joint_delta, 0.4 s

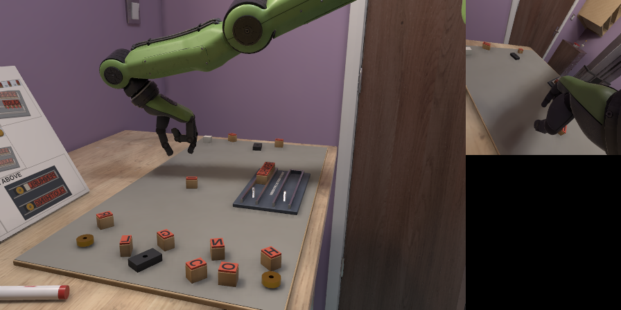R joints 53 30 20 -115 159, 438 -489 73, -7 -6 -100, -99 15 6, 19, tips 15 23 124, 15 71 126, 7 43 74, -10 40 66. Torso joints 836. Base. Camera 578 371 320, -29 -91 -29, -95 30 0

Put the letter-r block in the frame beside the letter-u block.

R500498500499502501t500500500i500500500m500500499r500500499 B500500556
